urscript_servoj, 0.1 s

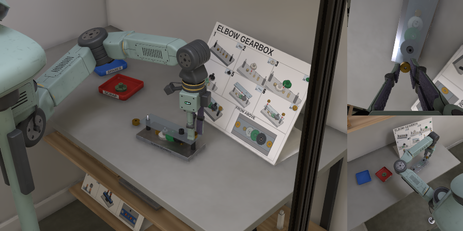R joints -12 99 76 105 77 100 162, 582 -316 81, 0 0 -100, 97 22 0, 24. Torso joints 618. Base. Camera -470 -1032 981, 67 50 -55, 59 -81 -2
servoj([-0.2050, 1.7352, 1.3329, 1.8265, 1.3509, 1.7540, 2.8266])
rq_move(204)
set_torso([0.618])
set_base([0.000, 0.000, 0.0000])

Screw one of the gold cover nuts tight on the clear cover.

servoj([-0.2024, 1.7318, 1.3311, 1.8240, 1.3529, 1.7593, 2.8756])
rq_move(223)
set_base([0.000, 0.000, 0.0001])
